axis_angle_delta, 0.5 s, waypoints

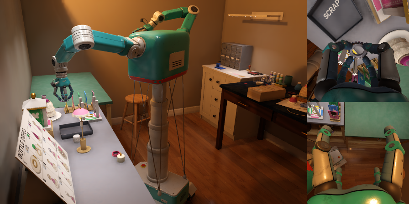R 309 -188 464, 49 48 -73, 35 -87 -34, 126, tips 0 -73 123, 72 0 123, 0 72 123, -72 0 123. L 302 547 181, 0 -1 -100, 39 92 -1, 34, tips 0 23 122, 25 0 122, 0 -24 122, -25 0 122. Base. Camera -896 1397 664, 53 -78 -34, -83 -56 1

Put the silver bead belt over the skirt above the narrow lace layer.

right position: 0.0 0.0 0.0
left position: 12.1 2.0 1.9; rotation: 0.06 -0.02 1.00 10.3; gripper: 1.9; thumb: 0.0 -0.3 -0.1; index: -0.7 0.0 -0.2; middle: 0.0 0.7 -0.2; ring: 0.7 0.0 -0.2
base: 0.0 0.0 0.0
